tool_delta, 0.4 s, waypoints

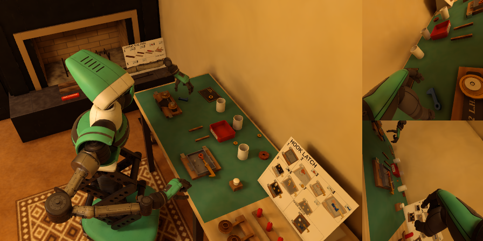R -5 1206 854, 75 64 17, 28 -53 80, 20, tips 15 22 124, 15 71 125, 6 43 74, -10 40 66, -21 40 59. L -22 1312 1719, -1 100 -1, -95 0 32, 80, tips 15 1 125, 24 -94 125, 6 -94 125, -10 -40 66, -21 -39 60. Base. Camera 1389, -2 68 74, 100 3 0

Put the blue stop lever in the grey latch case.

R500500500500500500501t500500500i500500500m500500499r500500500l499500499 L498501567500499497499t500499500i500500500m500500500r500500499l500500500 B500500500
